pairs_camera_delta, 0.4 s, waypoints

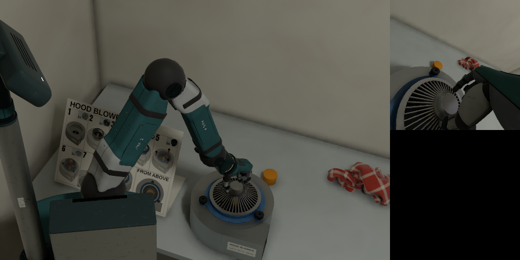R 133 171 1865, -3 73 68, 86 -33 39, 39, tips 13 9 124, 18 83 126, 6 43 68. Base. Camera 1569, 4 -73 -68

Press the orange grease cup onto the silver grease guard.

position x=+0 y=+1 z=+0 rotation rx=+0.0 ry=-0.1 rz=+0.0 grip=-2 thumb thumb_x=+2 thumb_y=+2 thumb_z=+1 index index_x=-3 index_y=-1 index_z=+0 middle middle_x=+0 middle_y=+0 middle_z=+5 | base forward=+0 left=+0 turn_left=+0.0
